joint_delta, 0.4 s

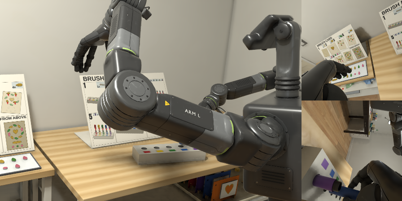R joints -52 114 50 123 153 -30 -137, 428 -126 104, 62 50 -61, -63 78 1, 8, tips 16 30 124, 15 61 125, 7 45 63, -10 43 56, -22 42 51. L joints 127 52 -70 94 -95 103 -140, 499 281 366, 0 0 -100, -100 0 0, 96, tips 15 12 123, 21 -106 124, 4 -106 125, -13 -107 122, -28 -104 102. Torso joints 188. Base. Camera -176 999 543, 55 -80 -25, -81 -58 8

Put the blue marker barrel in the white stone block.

R491502502497502502494492t501507498i501492498m500500500r500500500l500500501 B500500500
